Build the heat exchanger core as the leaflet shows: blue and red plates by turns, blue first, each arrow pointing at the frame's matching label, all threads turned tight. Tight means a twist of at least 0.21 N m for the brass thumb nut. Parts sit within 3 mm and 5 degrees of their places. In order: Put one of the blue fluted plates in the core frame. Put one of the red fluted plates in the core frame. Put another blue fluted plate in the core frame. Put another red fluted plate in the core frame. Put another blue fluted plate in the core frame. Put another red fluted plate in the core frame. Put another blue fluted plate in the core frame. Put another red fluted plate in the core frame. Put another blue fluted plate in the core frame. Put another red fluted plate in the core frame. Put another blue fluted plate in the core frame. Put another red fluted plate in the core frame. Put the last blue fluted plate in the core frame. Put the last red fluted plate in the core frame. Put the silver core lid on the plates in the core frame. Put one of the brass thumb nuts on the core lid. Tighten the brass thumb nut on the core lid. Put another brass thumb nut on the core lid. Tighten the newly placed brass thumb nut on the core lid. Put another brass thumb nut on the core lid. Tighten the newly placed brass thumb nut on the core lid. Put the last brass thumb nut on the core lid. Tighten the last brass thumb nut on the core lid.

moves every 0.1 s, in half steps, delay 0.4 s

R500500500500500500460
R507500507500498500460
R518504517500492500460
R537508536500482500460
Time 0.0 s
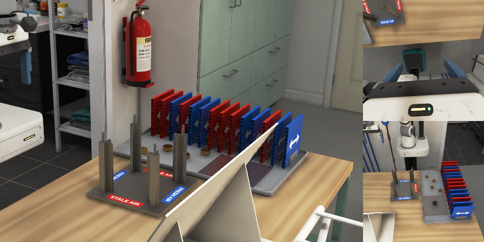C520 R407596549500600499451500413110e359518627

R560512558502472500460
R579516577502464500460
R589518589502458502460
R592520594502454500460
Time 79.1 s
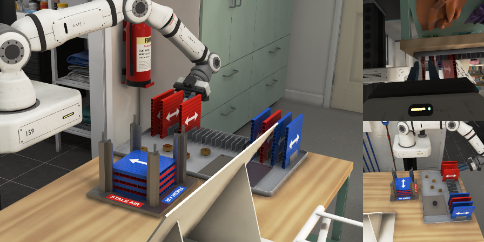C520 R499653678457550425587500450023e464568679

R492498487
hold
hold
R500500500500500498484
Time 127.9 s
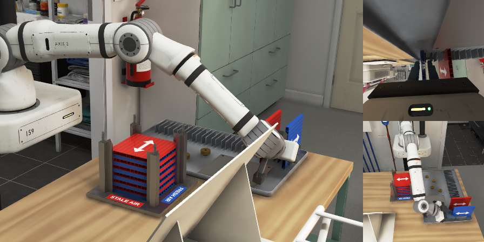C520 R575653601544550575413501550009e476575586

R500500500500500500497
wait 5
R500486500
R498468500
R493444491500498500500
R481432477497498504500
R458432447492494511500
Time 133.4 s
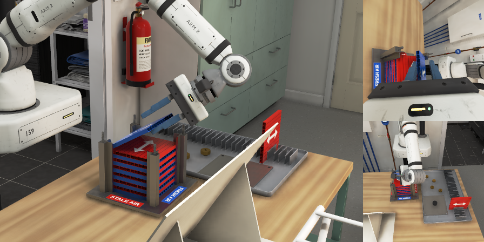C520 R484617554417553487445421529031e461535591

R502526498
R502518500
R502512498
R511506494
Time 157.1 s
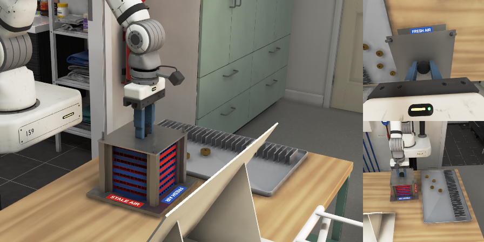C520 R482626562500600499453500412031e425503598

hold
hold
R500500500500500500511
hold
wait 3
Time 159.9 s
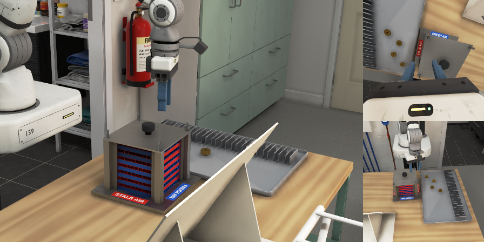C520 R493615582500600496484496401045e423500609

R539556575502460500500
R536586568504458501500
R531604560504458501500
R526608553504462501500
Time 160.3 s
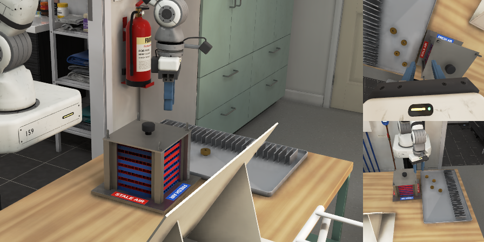C520 R498618591501600497499497400042e428501612

R519598546504468501500
R515584535504476501500
R509560520502486498500
R505538509500494498500
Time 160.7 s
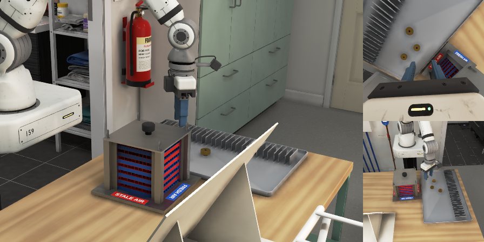C520 R505640605500600499531499405042e443510614

R500516502
R500504500
hold
hold
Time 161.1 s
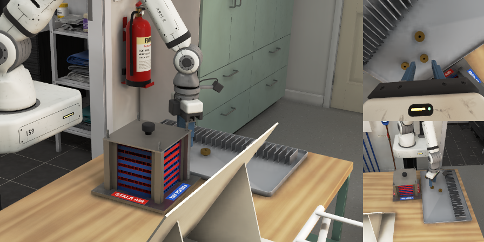C520 R507651609500600500540500408042e452518615

R500510498
R503522496
R503534496
R502538498
R500534500
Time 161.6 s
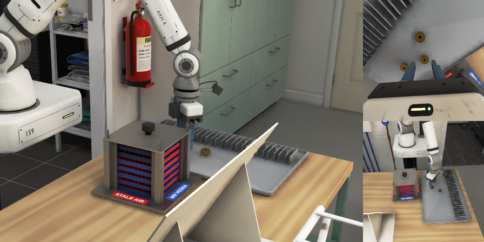C520 R507652609501600500540500408042e453518615

R500526500
R498514500
hold
R500500500500500500480
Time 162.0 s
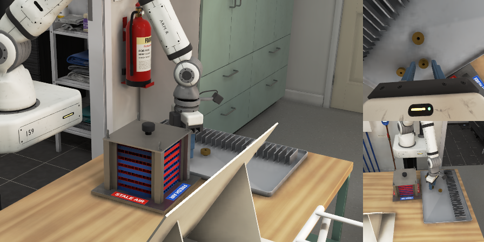C520 R508660608500600500540500408042e457523614

hold
hold
hold
hold
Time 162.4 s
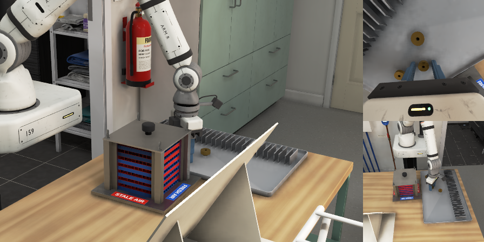C520 R507662608500600500540500408042e458524614

hold
hold
R500500500500500500494
hold
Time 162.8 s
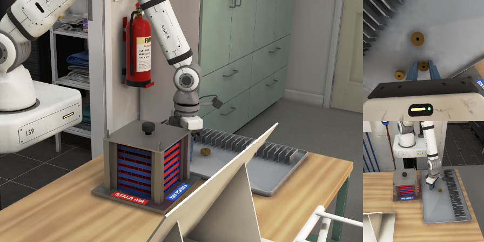C520 R507661608500600500540500408027e458524614

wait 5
R500502500
hold
hold
R500488498
R501470496500496500490
R498440486502482500500
R494414475502466500500
R492394458502448498500
R492386448500434498500
R491384442500426498500
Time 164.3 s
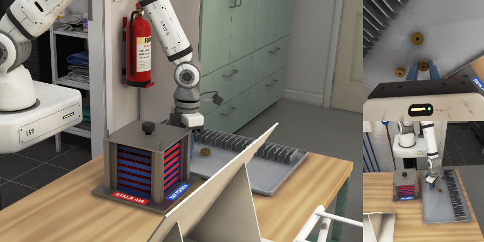C520 R508655607500600500544500410027e455520614

R488388437500424498500
R484398424500420498500
R478414411500416500500
R470446396498416500500
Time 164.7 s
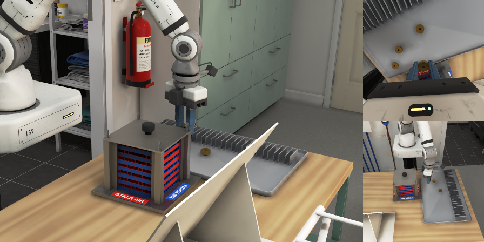C520 R506633597502600501578500438026e440509611

R462476383498416500500
R459498378498418500500
R459508378498422500500
R460514392498432500500
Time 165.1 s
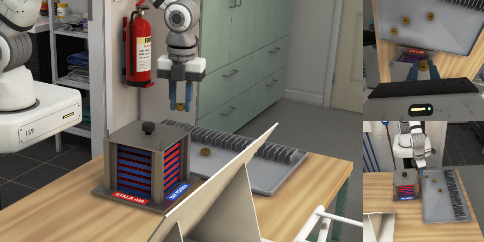C520 R501615579502600502600499491026e429503606

R466514407496442499500
R476514435496458501500
R486512461498476502500
R494506485500490500500
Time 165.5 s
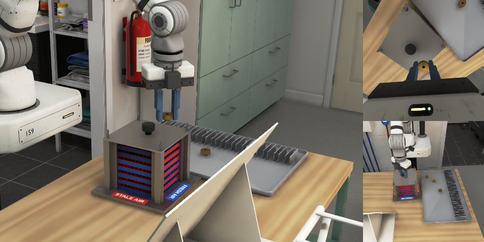C520 R493616555501600502590498544026e427505595

R499502496500496500500
hold
hold
hold
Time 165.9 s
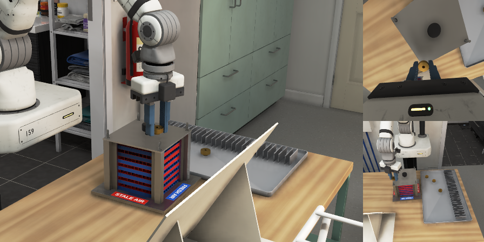C520 R489618545500600501579499562026e428507590

hold
R500500500
R502504498
R505506497
R505506495
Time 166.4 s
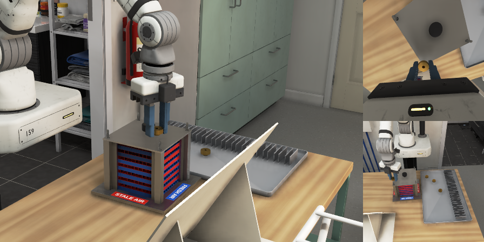C520 R489618545500600500578500562026e428507590

R505504495
R503504494
R505506495
R505506495498500498500
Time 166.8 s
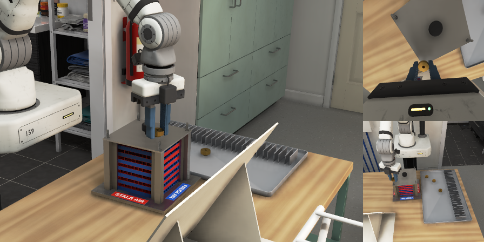C520 R490619544500600501578500562026e429508590

R503506496
R500508498
R500510500
R500510500
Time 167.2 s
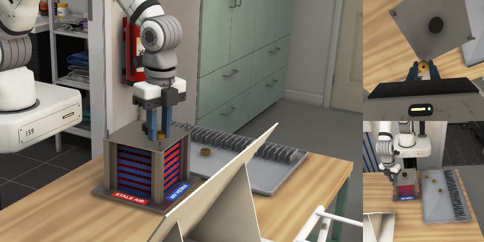C520 R491620543500600500578500562026e430509589

R500508502
R500508500
R500508500
R500510500
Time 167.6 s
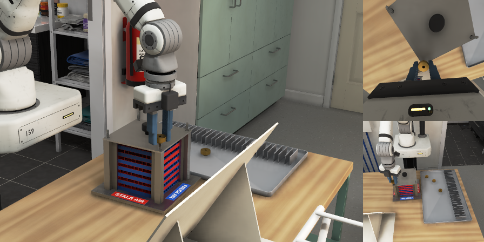C520 R491622543501600500578500562026e431509588

R500510500
R500510500
R500506500
R500504502
